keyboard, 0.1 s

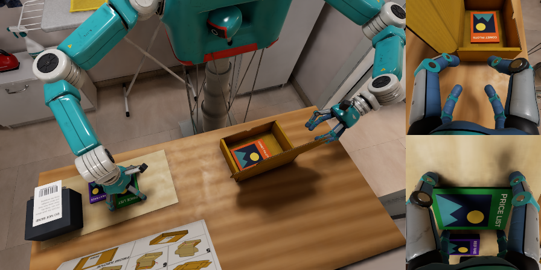R -260 692 188, 1 100 -1, -43 0 -90, 126, tips 0 -71 123, 72 0 124, 0 72 123, -72 0 123. L 365 607 347, -71 65 -28, -68 -53 50, 59, tips 0 36 123, 36 0 123, 0 -36 123, -36 0 123. Base. Camera 708, -1 87 49, 100 1 0

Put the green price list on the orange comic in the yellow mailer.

R> x8 thumb 0 9 0 index -7 0 0 middle 0 -7 0 ring 8 0 0
